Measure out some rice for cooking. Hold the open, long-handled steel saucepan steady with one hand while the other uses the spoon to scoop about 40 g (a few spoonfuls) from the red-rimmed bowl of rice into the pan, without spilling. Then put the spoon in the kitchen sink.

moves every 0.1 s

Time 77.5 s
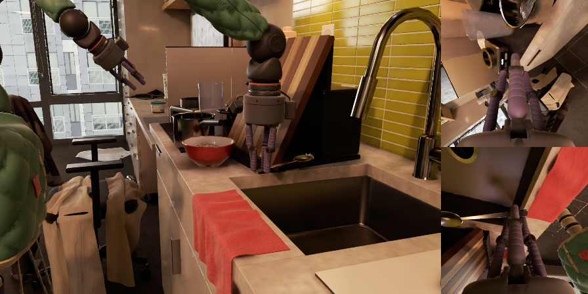C514 R522558438499600501456500410019e449454408 L435521548560568541488559420034e332421523

R537531513500511499500
R526541510500507499500
R516550506500504499500
R507558503
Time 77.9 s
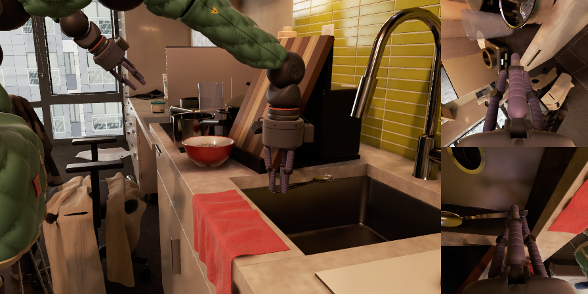C514 R531572441499600500449500414019e456470414 L435521548560568541488559420034e332421523

R502562501
R500565500
R498565500
R498562500
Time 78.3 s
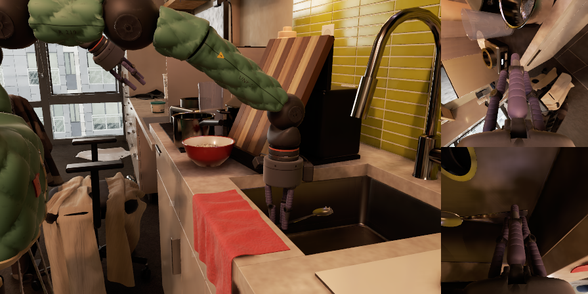C514 R531593441499600500448500414019e460486416 L435521548560568541488559420034e332421523

R498557500
R499549500
R499540500
R499528499
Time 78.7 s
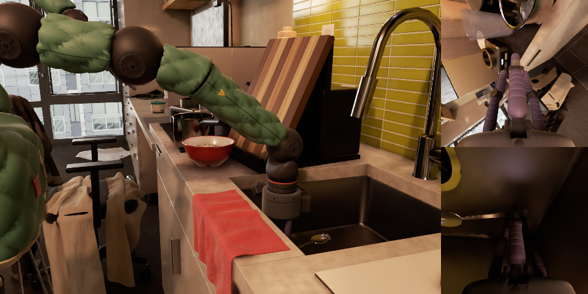C514 R531609441499600500449500414019e461501418 L435521548560568541488559420034e332421523

R499517499
R499508500
hold
hold
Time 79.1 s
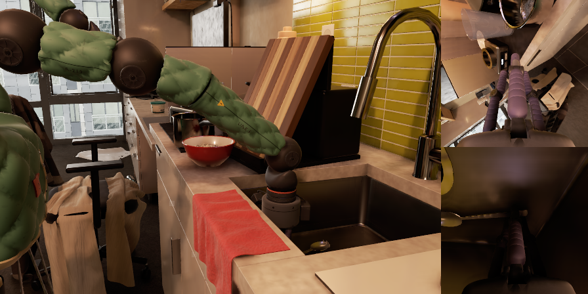C514 R531613441499600500449500414019e460505419 L435521548560568541488559420034e332421523

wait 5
R498498500
hold
hold
hold
R499499500
R499501500
